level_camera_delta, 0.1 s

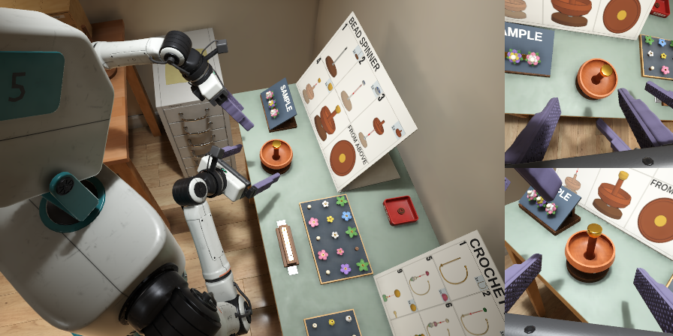R -22 914 527, 55 58 60, 74 0 -68, 128. L -55 835 627, 54 83 -12, 32 -34 -89, 80. Base. Camera 1813, -3 87 49, 100 4 0

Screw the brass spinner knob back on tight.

R500500500500500500500 L478492509496500485500 B500500500
